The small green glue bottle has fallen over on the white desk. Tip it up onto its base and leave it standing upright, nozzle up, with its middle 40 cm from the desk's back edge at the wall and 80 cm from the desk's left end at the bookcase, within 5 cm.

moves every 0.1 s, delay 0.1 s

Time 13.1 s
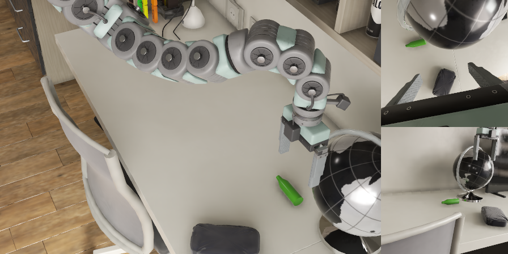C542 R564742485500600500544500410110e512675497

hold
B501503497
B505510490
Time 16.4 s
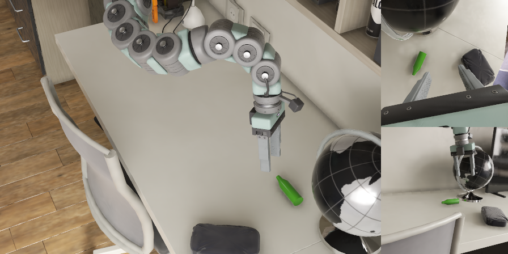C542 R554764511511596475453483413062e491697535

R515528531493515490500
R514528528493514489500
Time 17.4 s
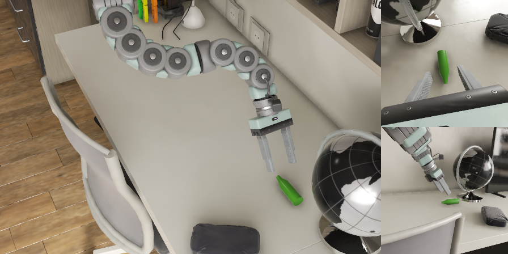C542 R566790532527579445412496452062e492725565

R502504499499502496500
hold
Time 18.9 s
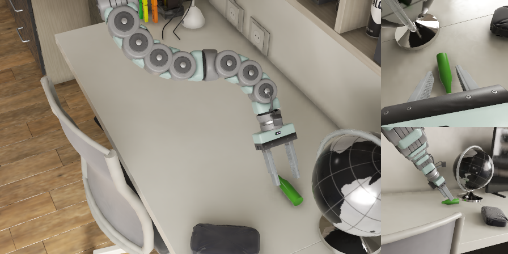C542 R570799525528577442410500456050e495729568

R505514489
R503507495
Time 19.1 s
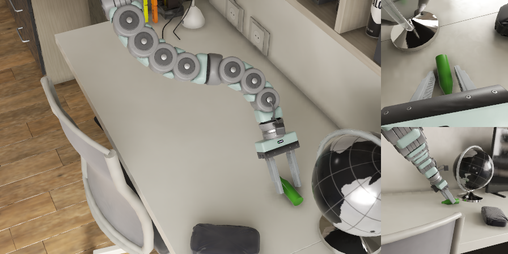C542 R571803522528577442410500456048e497730568

hold
hold
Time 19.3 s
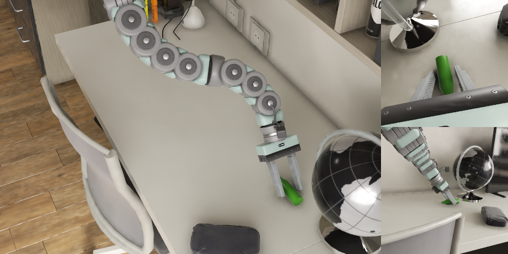C542 R572804521528577442410500456048e498730569

R500501500500500500477
R500500500
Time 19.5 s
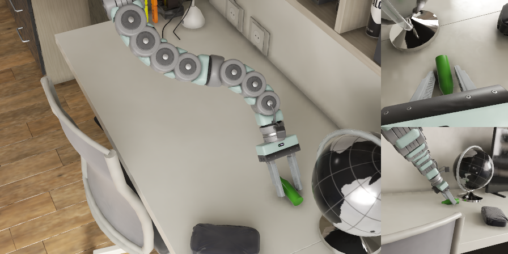C542 R572804521528577442410500456048e498731569

hold
hold
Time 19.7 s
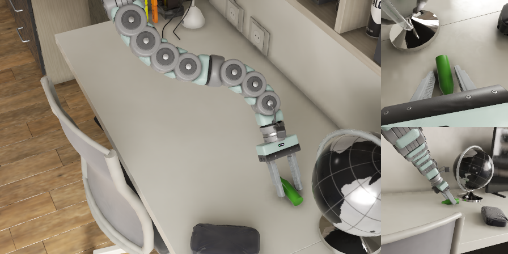C542 R572804521528577442410500456048e498731569

hold
hold
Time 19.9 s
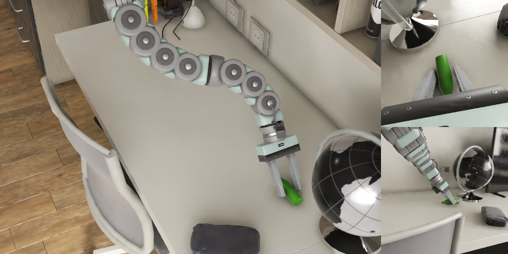C542 R572804521528577442410500456040e498731569

hold
hold
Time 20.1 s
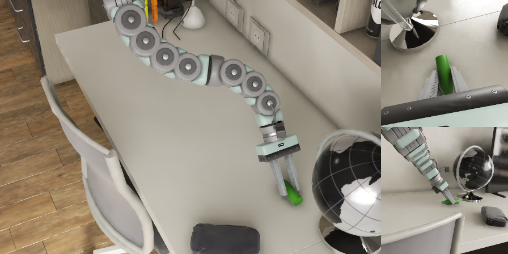C542 R572804521528577442410500456030e498731569

hold
R500500500500500500494
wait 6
R499496501502501497500
R498492503504503494500
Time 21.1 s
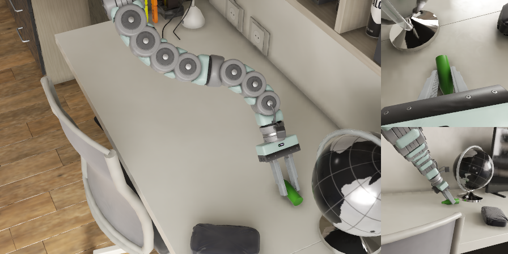C542 R572804521528577442410500456030e498731569

R495487506507505490500
R493484510510506488500
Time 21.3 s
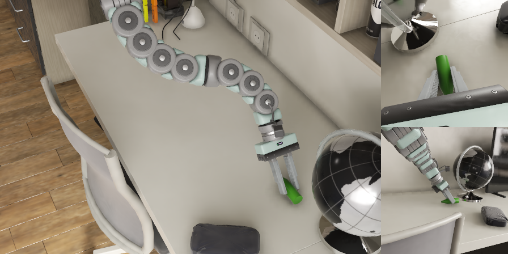C542 R571802522530577444410505458030e495730567

R489484513512506487500e469497484
R488485515513506487500
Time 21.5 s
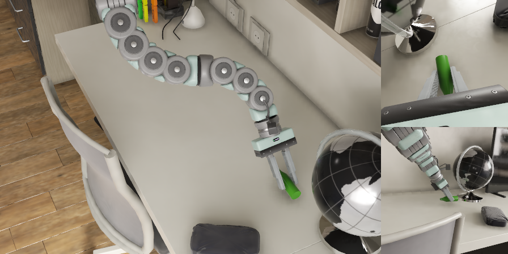C542 R570800523534578447409513461030e490730564

R487486516513507488500
R485487517514507489500
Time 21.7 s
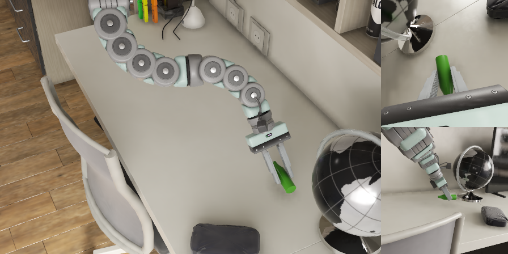C542 R567796527540579454409528469030e483729561

R484488519514507489500
R482489520515507489500
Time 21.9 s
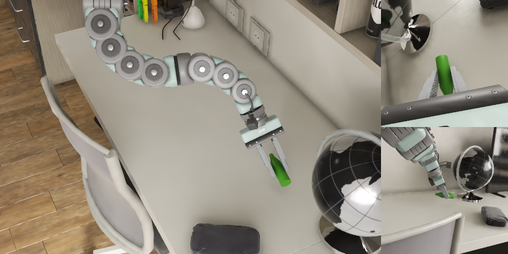C542 R564793530543580458410535475030e476730561

R480492522515507490500
R479493523516507491500
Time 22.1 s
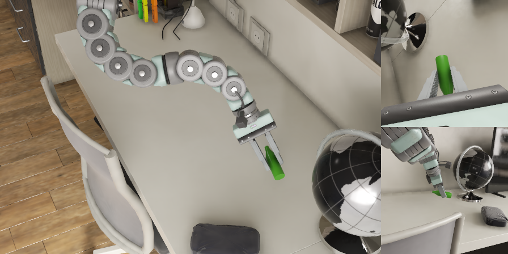C542 R561791534547580464412545484030e469730561

R479494524517506491500
R478494524517506492500e464501510
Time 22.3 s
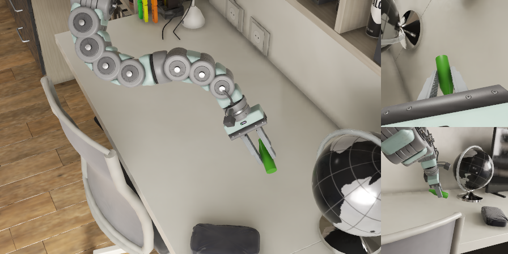C542 R555789541552581472415553497030e461731564

R477496525517507493500e467501512
R478496526517507493500
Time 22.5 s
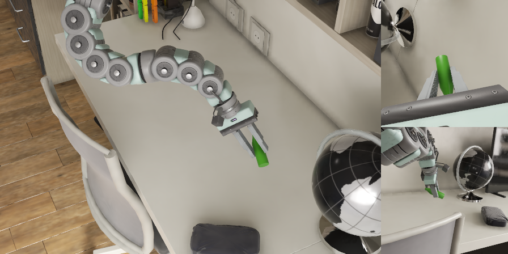C542 R550787546556580480419558508030e454732566

R476499525518507494500
R476498525518506495500
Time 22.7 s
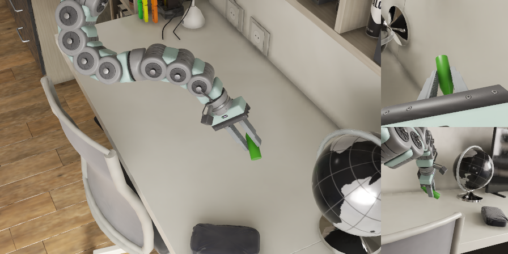C542 R545786551559580486423560519030e447732570

R478498525518506496500
R477501525519506497500
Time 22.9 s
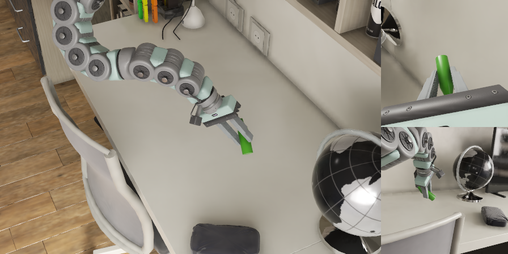C542 R540786557562578494426560531030e441732574

R478502524519506498500
R478502523519506499500e482500515
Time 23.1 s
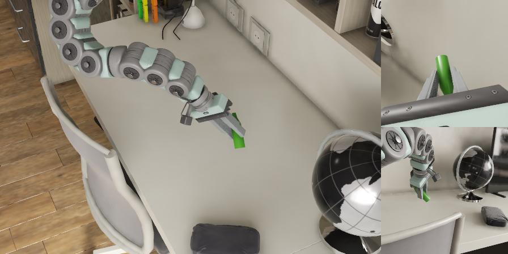C542 R535786562564577502430557543030e436733579

R479503523519505500500
R480504521519505500500
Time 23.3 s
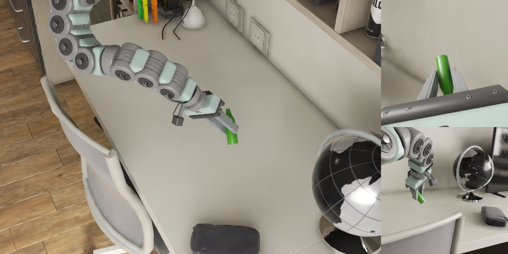C542 R531786567565576510433551554030e432733582

R483504520519505501500
R483505518519505502500
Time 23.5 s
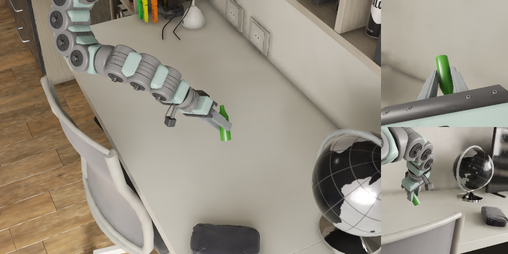C542 R526787572565574518435543563030e429733586

R486506516519505503500
R487507514519505504500
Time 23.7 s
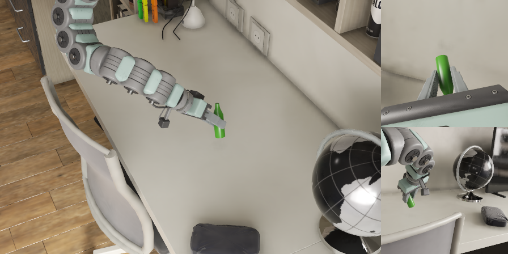C542 R523788576566571525437533571030e428734589

R489507512518504504500
R490508510517503505500
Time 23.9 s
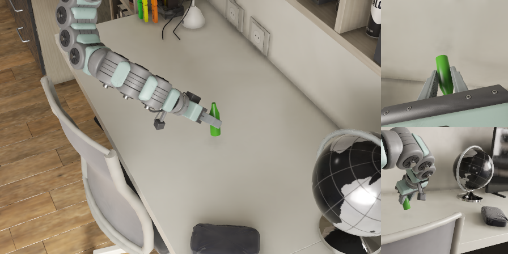C542 R520789579565569532440521577030e429736590

R494506507513503504500e504505493
R497504504509502503500
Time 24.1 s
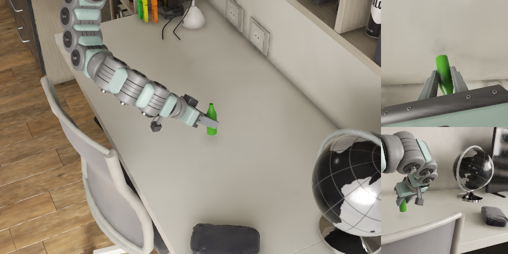C542 R518791581564566538441512580030e430737590

hold
R500501500501500501500
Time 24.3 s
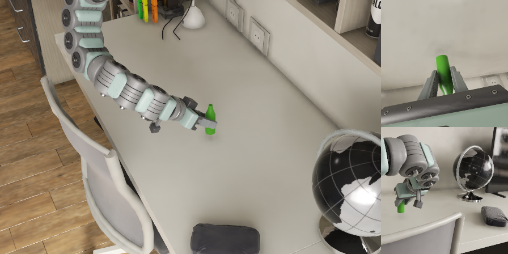C542 R517792583563564543443501582030e431738589

hold
hold
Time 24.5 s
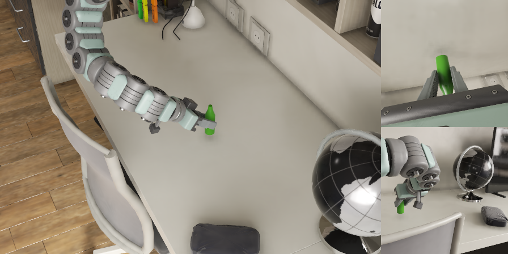C542 R517792583563564544443500582030e431738588

R500506499
R500512499
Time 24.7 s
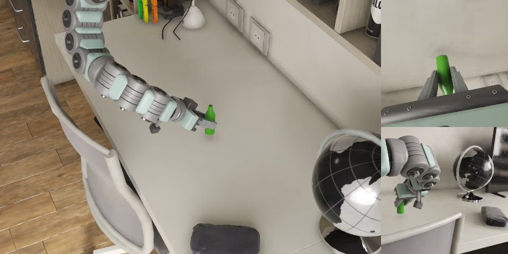C542 R517792583563564544443500582030e431738588

R500513500
R500510500
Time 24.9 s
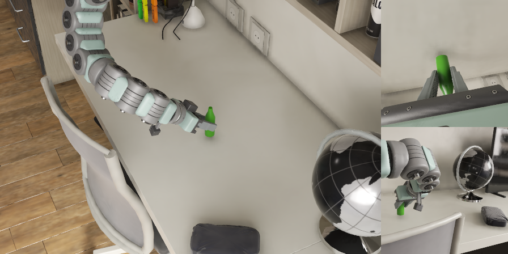C542 R517794583563564544443500582030e431739588

R499507500
R499504500
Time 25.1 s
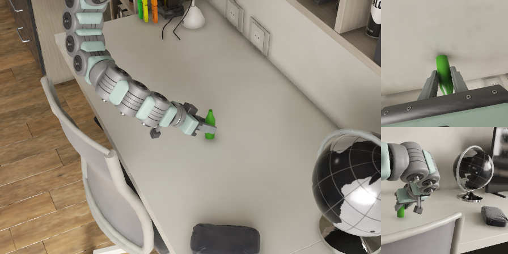C542 R517797583563564544443500582030e431740588

R500502501
hold
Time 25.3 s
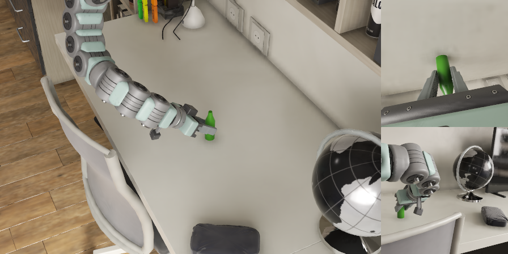C542 R517798582563564544443500582030e431740588

hold
R500500500500500500500
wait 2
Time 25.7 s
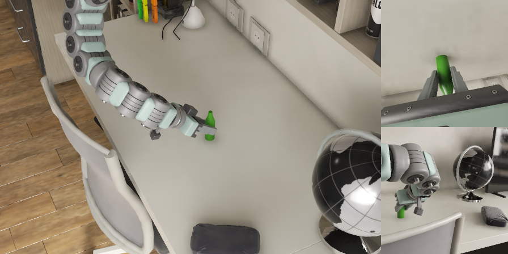C542 R517798582563564544443500582030e432740587

hold
R500500501500500500516
hold
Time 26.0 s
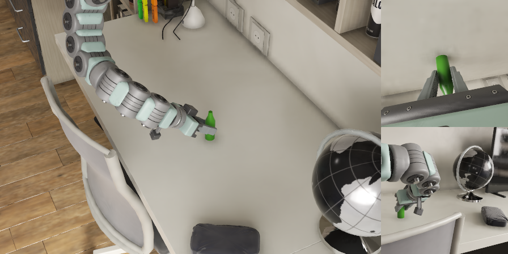C542 R517798582563564544443500582030e432740587

R500500500
hold
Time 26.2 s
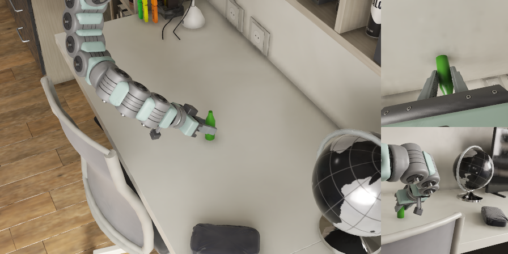C542 R517798583563564544443500582034e432740588

hold
hold
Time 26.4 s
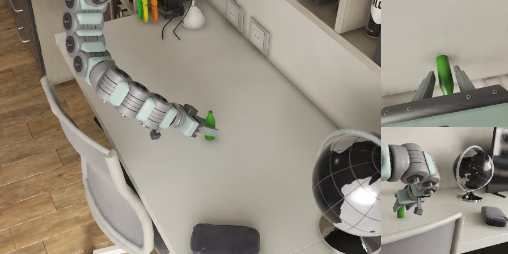C542 R517798582563564544443500582046e432740588

R499500500500500500526
R495496497
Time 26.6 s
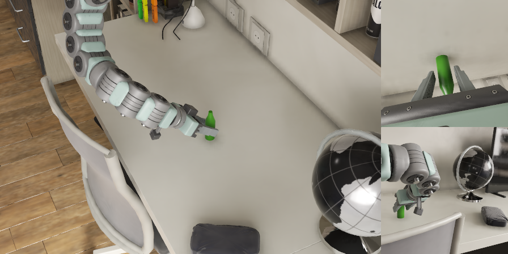C542 R517798582563564544443500582050e432740588

R490491494
R483482488
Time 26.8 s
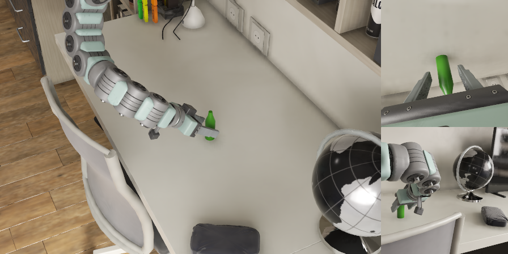C542 R515797582563564544443500582068e431740587

R477472483
R475466480e477480485
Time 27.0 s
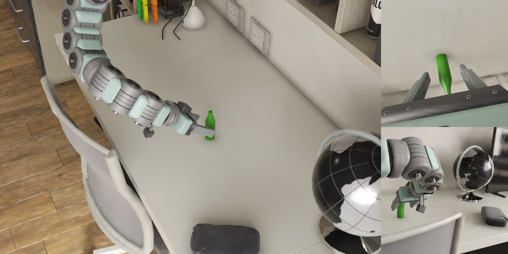C542 R511792579563564544443500582072e429738587

R475464482e472476479
R479468485e473475479
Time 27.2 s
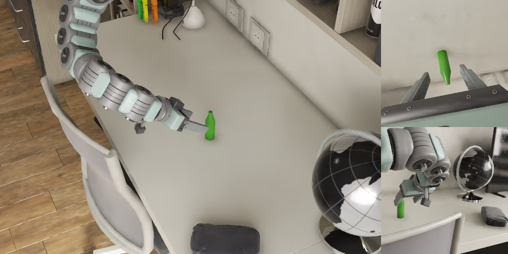C542 R507786576563565543443501582072e424734584

R486474490e481480485
R493484494
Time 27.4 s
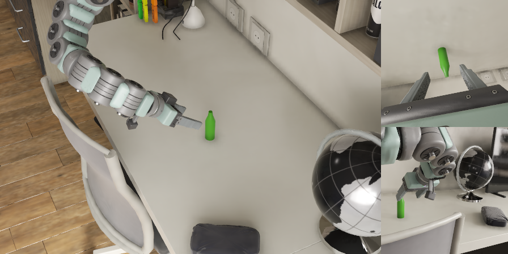C542 R501778572563565543443500582072e418728580

R498494497
R500499499
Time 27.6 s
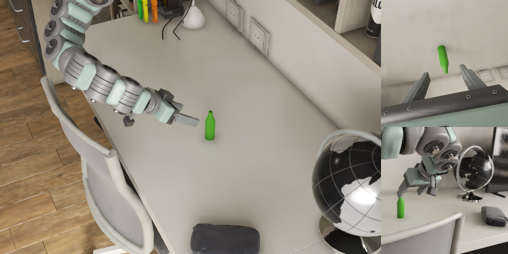C542 R500775571563564544443500582072e416725578

R500500499500500500500
hold
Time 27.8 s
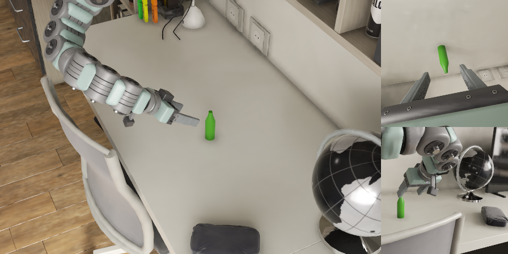C542 R500775571563564544443500582072e416726578

hold
hold
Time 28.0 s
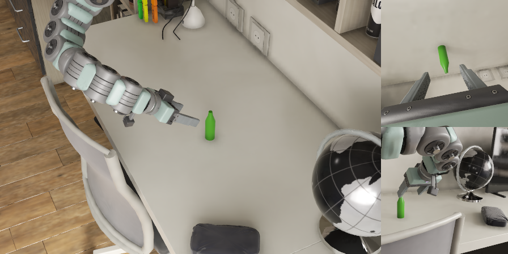C542 R500775571563564544443500582072e416726578

hold
hold
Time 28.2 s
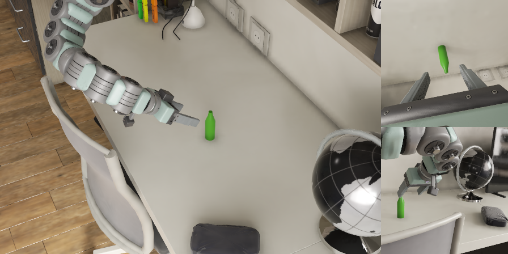C542 R500775571563564544443500582072e416726578

hold
hold
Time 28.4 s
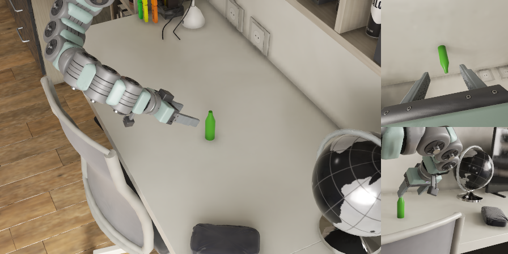C542 R500775571563564544443500582072e416726578

done
